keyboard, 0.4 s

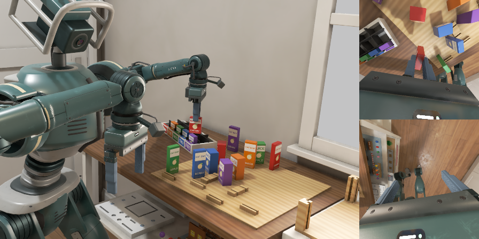R -101 404 866, 0 100 0, -39 0 -92, 110. L 85 456 1537, 1 100 0, -23 0 -97, 18. Base. Camera 647, 1 29 96, 100 -4 0

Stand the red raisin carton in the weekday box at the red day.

L> a28 f6 w92 e14 x2
